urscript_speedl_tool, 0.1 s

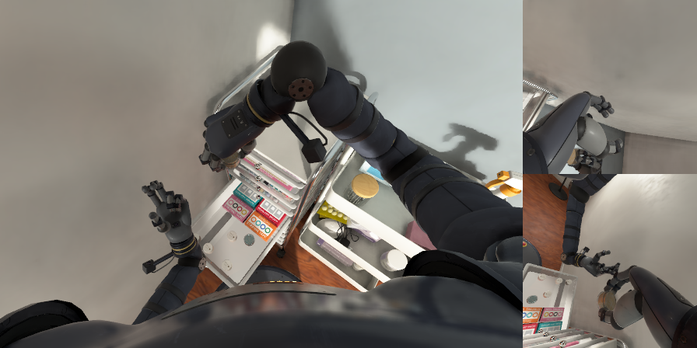R -62 394 252, -12 96 24, -90 0 -44, 32, tips 15 22 124, 24 69 125, 6 70 125, -10 43 56, -22 42 51. L -232 460 185, 0 -100 0, 33 0 -95, 50, tips 15 -14 124, 24 -79 125, 7 -79 125, -10 -40 66, -21 -39 60. Camera 1422, 0 88 48, 100 0 0

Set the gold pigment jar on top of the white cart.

speedl(in_tool([0.000, 0.000, 0.000, -0.02, -0.05, 0.00]), a=5) # right
rq_move(209) # right
set_thumb([0.000, 0.000, 0.000]) # right
set_index([0.000, 0.000, 0.000]) # right
set_middle([0.000, 0.000, 0.000]) # right
set_ring([0.000, 0.000, 0.000]) # right
set_little([0.000, 0.000, 0.000]) # right
speedl(in_tool([-0.098, -0.002, 0.000, 0.00, 0.00, 0.00]), a=5) # left
rq_move(122) # left
set_thumb([0.000, 0.000, 0.000]) # left
set_index([0.000, 0.000, 0.000]) # left
set_middle([0.000, 0.000, 0.000]) # left
set_ring([0.000, 0.000, 0.000]) # left
set_little([0.000, 0.000, 0.000]) # left
